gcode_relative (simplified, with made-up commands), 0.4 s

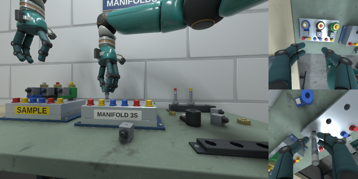R 505 145 109, 0 1 -100, -61 -79 0, 20, tips 0 -20 145, 12 17 147, -12 18 147. L 463 397 218, 1 -1 -100, 0 -100 1, 44, tips 0 32 146, 12 -30 147, -12 -30 147. Base. Head 6 0. Camera 183 9 104, 99 10 0, 10 -99 0

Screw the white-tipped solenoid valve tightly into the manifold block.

T1 G91 G1 X0.5 Y-1.2 Z-16.5 A-1.1 B0.9 C0.0 S6.0
T2 G91 G1 X0.0 Y0.0 Z0.0 A0.0 B0.0 C0.0 S44.8
